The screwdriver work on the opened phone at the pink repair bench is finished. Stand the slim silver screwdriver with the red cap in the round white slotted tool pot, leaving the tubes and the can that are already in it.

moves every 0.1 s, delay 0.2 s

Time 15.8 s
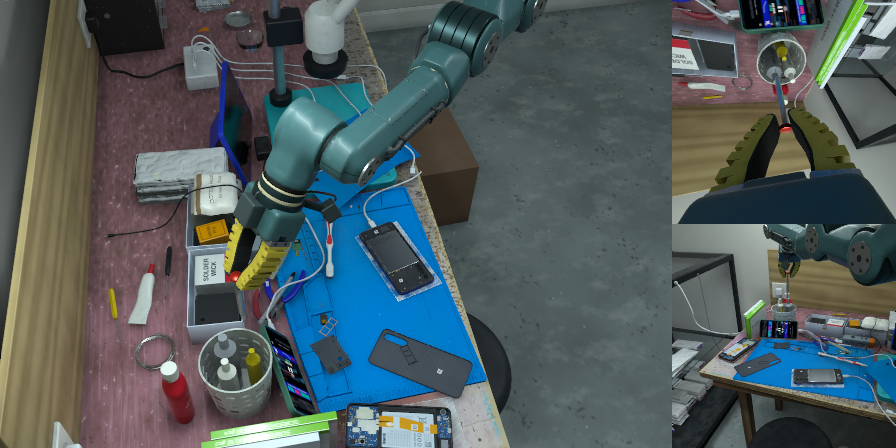C549 R466694395457584467556497417012e546645465

Re499505499
hold
hold
R500506501500499500500
R500513502500497500500
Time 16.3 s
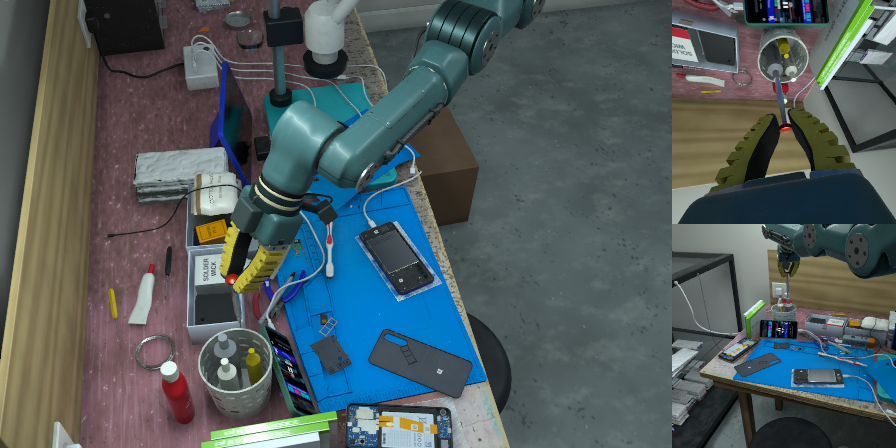C549 R465694395456584469559500419012e545644464

R500525503500494500500
R499534502500491500500
R499542502500490500500
R499542501499490500500
R500536501499492500500
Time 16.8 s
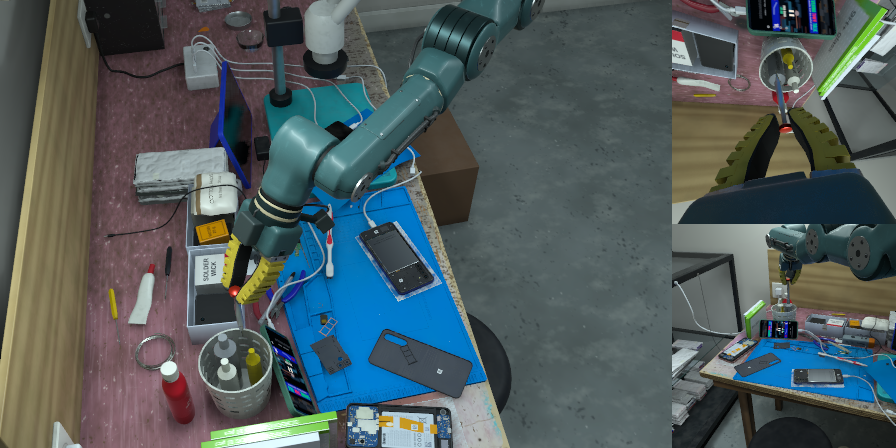C549 R465704396459585465565500424012e544648465

R500528500499494500500
R500524500499494501500
R500522502498495501500e500523506
R501520504496497501500e505535512
R502517505495498502500e508535515
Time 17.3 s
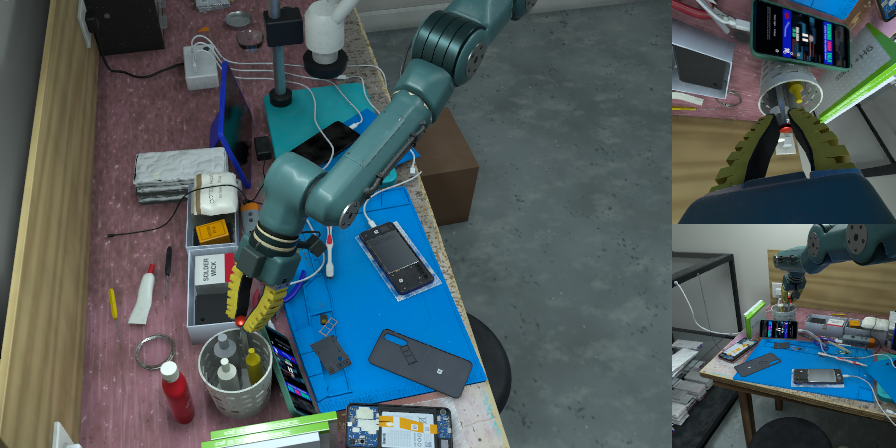C549 R465721396464584460574499433012e541650465

R501510505494499503500e510532516
R502508505495500502500e509526514
R502507504496500501500e506517510
Re503509505
hold
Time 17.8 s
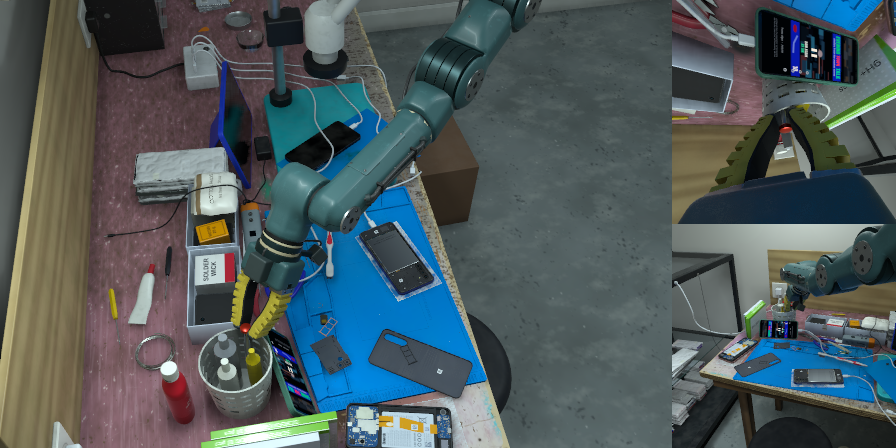C549 R466730399463579451577497437012e544666472

hold
hold
R500501500500500500524
hold
hold
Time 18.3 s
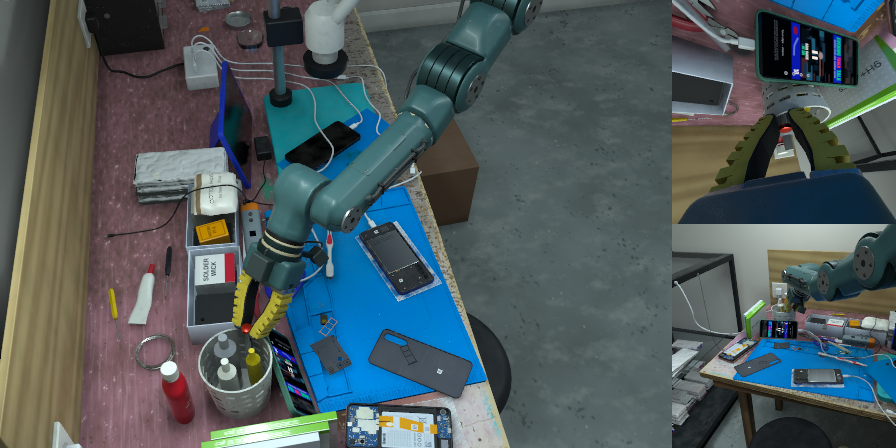C549 R466731399463578450577496437012e545669473

R501500500
hold
R500498500
R500495501
R501489502
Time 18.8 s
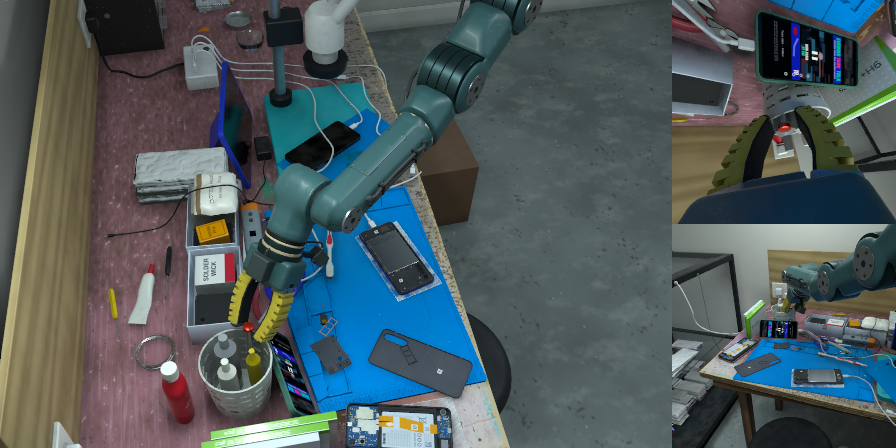C549 R466731399463578450577496437031e545669473

R503482505
R506472509
R511467515500500500540
R516467521500500500540
R518468525500500500540
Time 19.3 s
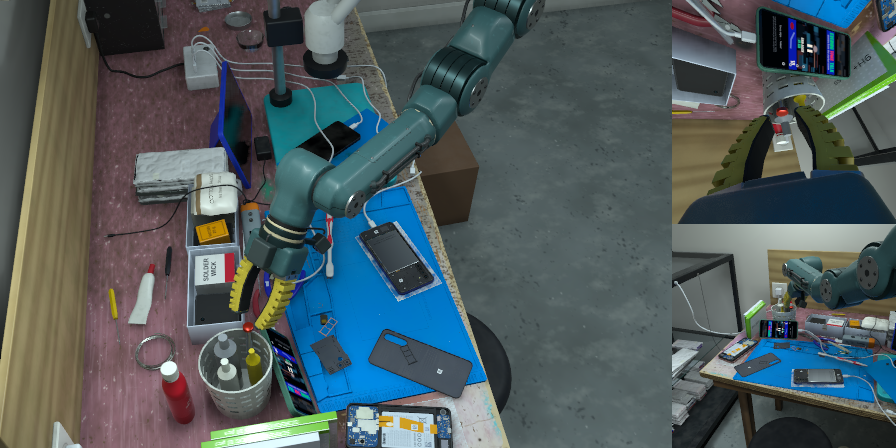C549 R467723401463578450577496437031e548674477

R519471527500500500540
R518475526501500500529
R514482520501500499500
R509489512
R503495505
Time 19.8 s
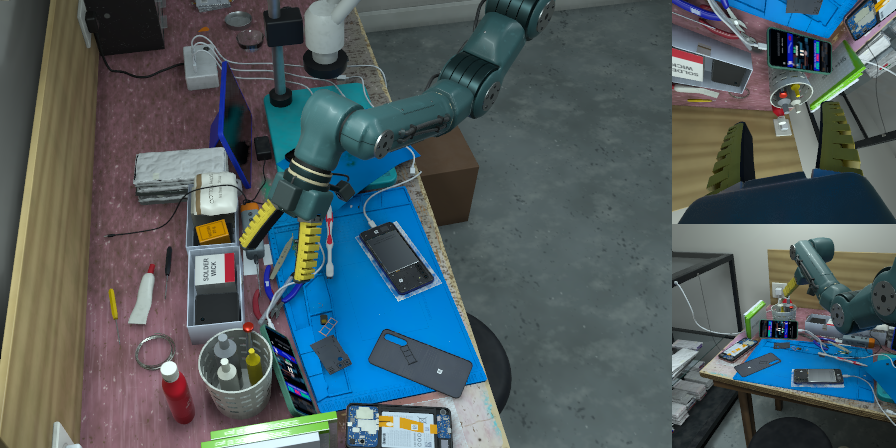C549 R477706414462578450577497437090e556683487

Re500505499
hold
R500500500
hold
hold
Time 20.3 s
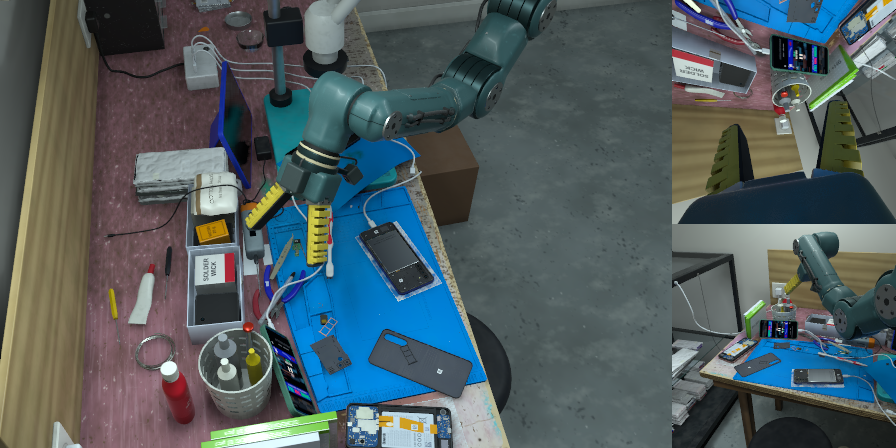C549 R479703417463578450577496437092e557684488

hold
hold
hold
hold
hold
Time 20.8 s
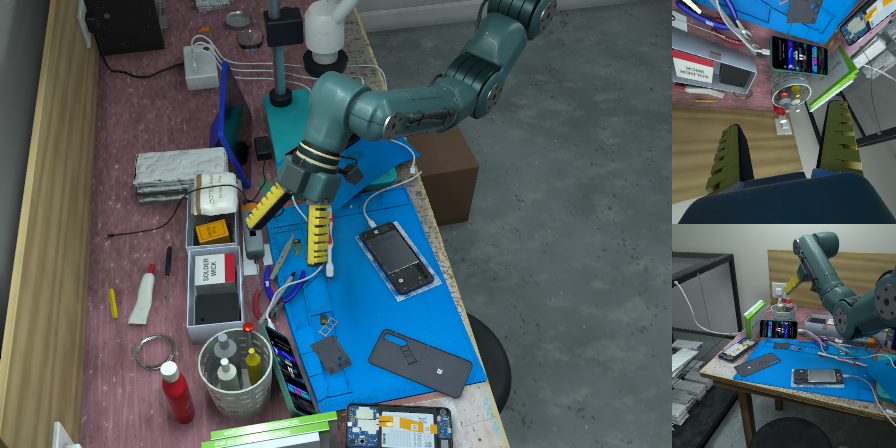C549 R479704417463578450577496437092e557684488

hold
hold
hold
hold
hold
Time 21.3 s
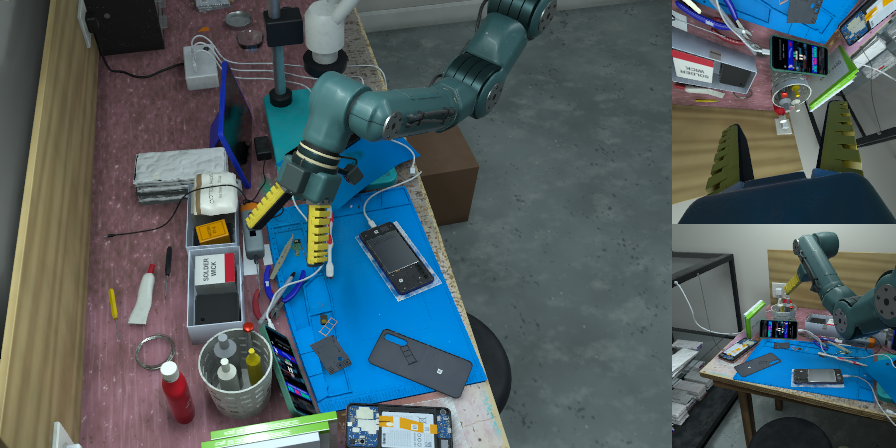C549 R479704417463578450577496437092e557684488

done
